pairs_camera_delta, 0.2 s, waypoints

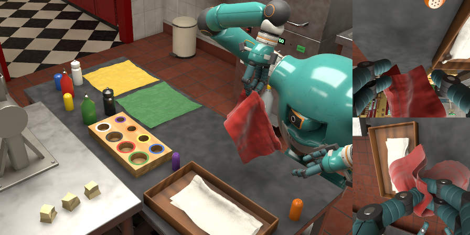R 210 -74 1105, -28 91 32, 67 -5 74, 0, tips 0 6 141, 12 17 144, -12 16 146. L 364 141 1075, -50 28 82, -73 38 -57, 48, tips 0 33 145, 12 -32 146, -12 -32 147. Base. Camera 902, 0 -82 -57

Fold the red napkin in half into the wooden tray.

R: position x=+20 y=-12 z=+18 rotation rx=+0.2 ry=+0.1 rz=-0.2 thumb thumb_x=+0 thumb_y=+18 thumb_z=-13 index index_x=+0 index_y=-15 index_z=-6 middle middle_x=+0 middle_y=-22 middle_z=-9 | L: position x=+11 y=-4 z=+15 rotation rx=+2.5 ry=-1.3 rz=+1.8 grip=+4 thumb thumb_x=+0 thumb_y=+2 thumb_z=+0 index index_x=+0 index_y=-2 index_z=+0 middle middle_x=+0 middle_y=-3 middle_z=+0
